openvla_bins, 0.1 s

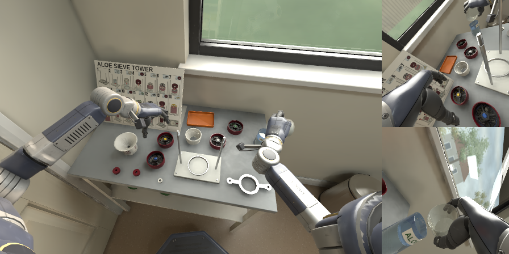R 366 2 704, 64 4 77, 9 -100 -2, 69, tips 16 6 125, 24 89 125, 6 90 126, -10 43 56, -22 42 51. L -139 2 674, 1 62 78, -70 56 -44, 92, tips 15 7 124, 24 -100 125, 6 -100 125, -10 -41 66, -21 -39 59. Base. Head -5 52. Camera 683, 0 -62 -79

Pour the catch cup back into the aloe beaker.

130 129 129 127 118 136 143 128 128 128 128 128 128 128 128 128 128 128 128 128 128 128 128 128 128 128 128 128 245 128 128 128 128 128 128 128 128 128 128 128 128 128 128 128 128 128 128 128 128
